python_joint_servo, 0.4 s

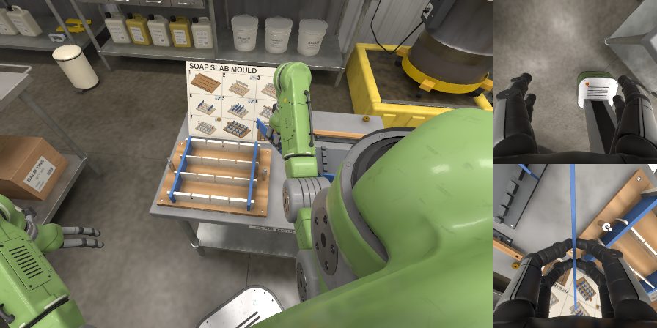R joints 30 -6 70 51 116 153 -5, 462 -420 150, 0 0 -100, -2 100 0, 0, tips 19 -7 145, 18 6 146, -18 6 145, -18 -8 145. L joints 10 -18 74 57 119 149 -161, 477 268 128, 0 0 -100, 0 -100 0, 126, tips 18 74 147, 18 -74 147, -18 -74 147, -18 74 147. Torso joints 741. Base. Head -33 55. Camera 93 -40 768, 48 -31 -82, -55 -84 0
right.servo_j([0.529, -0.111, 1.215, 0.897, 2.025, 2.666, -0.092])
right.gripper.move(0.000)
right.move_thumb(0.019, -0.007, 0.145)
right.move_index(0.018, 0.006, 0.146)
right.move_middle(-0.018, 0.006, 0.145)
right.move_ring(-0.018, -0.008, 0.145)
left.servo_j([0.176, -0.318, 1.293, 0.997, 2.081, 2.594, -2.806])
left.gripper.move(0.126)
left.move_thumb(0.018, 0.074, 0.147)
left.move_index(0.018, -0.074, 0.147)
left.move_middle(-0.018, -0.074, 0.147)
left.move_ring(-0.018, 0.074, 0.147)
torso.move(0.741)
base.move(0.000, 0.000, 0.000)
head.move(-0.579, 0.964)

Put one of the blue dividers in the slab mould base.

right.servo_j([0.297, -0.041, 1.082, 0.996, 1.948, 2.764, 0.339])
right.move_thumb(0.019, 0.024, 0.124)
right.move_index(0.018, -0.035, 0.112)
right.move_middle(-0.018, -0.035, 0.111)
right.move_ring(-0.018, 0.035, 0.111)
left.servo_j([0.177, -0.319, 1.293, 0.997, 2.082, 2.594, -2.807])
